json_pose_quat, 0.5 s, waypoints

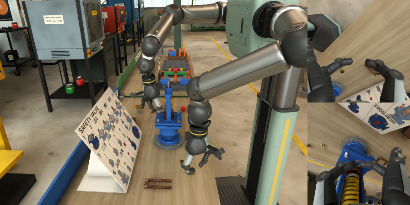R 521 77 953, -13 -7 -99, 43 -90 1, 12, tips 0 -18 129, 23 86 142, 0 12 130, -23 82 143. L 401 404 874, 0 -1 -100, 82 58 -1, 27, tips 0 24 129, 23 -103 129, 0 -21 131, -23 -102 130. Base. Camera 586 1059 1434, -6 -91 -40, -100 8 -4
{"right": {"position": [0.521, 0.077, 0.953], "rotation": [0.020, 0.973, 0.218, -0.071], "gripper": 0.012, "thumb": [0.000, -0.018, 0.129], "index": [0.023, 0.086, 0.142], "middle": [0.000, 0.012, 0.130], "ring": [-0.023, 0.082, 0.143]}, "left": {"position": [0.401, 0.404, 0.874], "rotation": [0.001, 0.459, 0.888, -0.004], "gripper": 0.027, "thumb": [0.000, 0.024, 0.129], "index": [0.023, -0.103, 0.129], "middle": [0.000, -0.021, 0.131], "ring": [-0.023, -0.102, 0.130]}, "base": [0.000, 0.000, 0.000]}

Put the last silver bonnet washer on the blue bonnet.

{"right": {"position": [0.508, 0.106, 0.941], "rotation": [0.019, 0.971, 0.231, -0.068], "gripper": 0.000, "thumb": [0.000, -0.015, 0.127], "index": [0.023, 0.092, 0.138], "middle": [0.000, 0.006, 0.128]}, "left": {"position": [0.402, 0.403, 0.874], "ring": [-0.023, -0.103, 0.129]}}
